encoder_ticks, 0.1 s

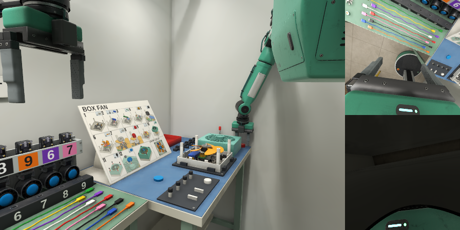R joints 29 96 -96 92 73 -25 116, 191 -734 25, -4 -18 -98, -98 21 0, 48. L joints 67 48 -64 113 79 -103 61, 529 228 322, 0 0 -100, 0 -100 0, 110. Torso joints 792. Base. Camera 228 511 336, 29 -95 -13, -96 -30 1
2376,3142,951,3097,2877,1760,3366,48,2811,2592,1315,3337,2947,873,2739,110,792,0,0,2048

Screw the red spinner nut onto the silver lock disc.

2372,3130,948,3088,2866,1766,3378,48,2811,2593,1315,3338,2947,874,2739,110,792,0,0,2048
